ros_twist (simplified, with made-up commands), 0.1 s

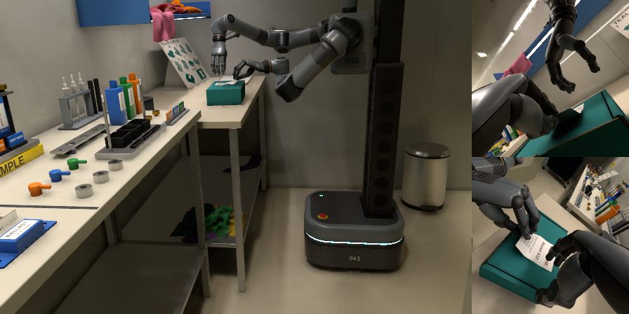R 634 -89 931, -1 -6 -100, 0 100 -6, 52, tips 17 12 123, 27 81 125, 6 81 124, -16 81 121. L 556 -25 904, 74 20 -64, -61 -19 -77, 0, tips 17 -39 123, 24 -48 124, 6 -51 125, -12 -44 119. Base. Camera 223 1885 1187, 17 -93 -33, -98 -17 -5

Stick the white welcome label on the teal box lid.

right_twist: {linear: {x: -0.005, y: 0.119, z: -0.072}, angular: {x: 0.00, y: 0.00, z: 0.00}}
right_gripper: {position: 0.052}
right_thumb: {thumb_x: 0.000, thumb_y: 0.000, thumb_z: 0.000}
right_index: {index_x: 0.000, index_y: 0.000, index_z: 0.000}
right_middle: {middle_x: 0.000, middle_y: 0.000, middle_z: 0.000}
right_ring: {ring_x: 0.000, ring_y: 0.000, ring_z: 0.000}
left_twist: {linear: {x: 0.000, y: 0.000, z: 0.000}, angular: {x: 0.00, y: 0.00, z: 0.00}}
left_gripper: {position: 0.000}
left_thumb: {thumb_x: 0.000, thumb_y: 0.000, thumb_z: 0.000}
left_index: {index_x: 0.000, index_y: 0.000, index_z: 0.000}
left_middle: {middle_x: 0.000, middle_y: 0.000, middle_z: 0.000}
left_ring: {ring_x: 0.000, ring_y: 0.000, ring_z: 0.000}
cmd_vel: {linear: {x: 0.000, y: 0.000}, angular: {z: 0.00}}
